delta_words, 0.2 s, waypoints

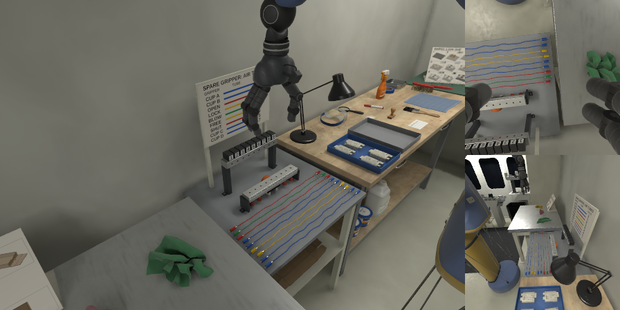R 85 330 667, -3 100 3, -89 -2 -46, 99, tips 0 -66 177, 15 56 178, -15 56 178. Base. Camera 941, -4 54 84, 100 7 0

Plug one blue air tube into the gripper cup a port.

R right 43 down 29 away 33 tipaway 1 cw 6 close 18t500509500i500488496m500488496 B500500500
